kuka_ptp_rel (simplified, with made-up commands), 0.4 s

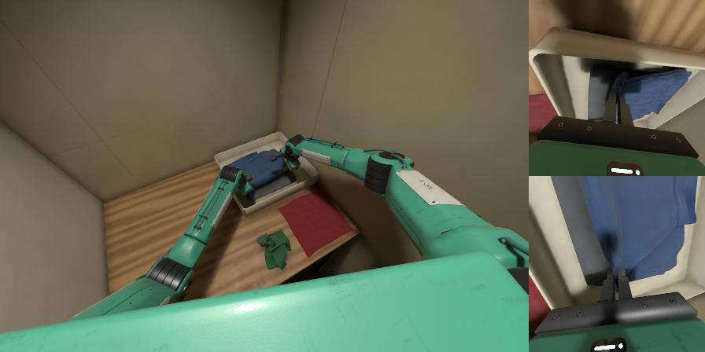R joints 61 22 -88 49 71 -50 -80, 762 -212 80, 26 9 -96, 89 35 28, 7. L joints 27 -3 -30 69 14 -64 139, 676 -19 88, 40 -28 -87, 88 39 27, 5. Torso joints 861. Base. Head -9 52. Camera 132 -12 845, 61 -9 -79, -15 -99 0

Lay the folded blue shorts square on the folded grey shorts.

R: PTP_REL {A1 -0.45, A2 -1.16, A3 -0.13, A4 -2.69, A5 1.94, A6 -3.46, A7 -2.31}
R: GRIP(6.1)
L: PTP_REL {A1 -0.32, A2 -0.13, A3 -0.03, A4 -1.64, A5 3.80, A6 -0.52, A7 -0.09}
L: GRIP(0.0)
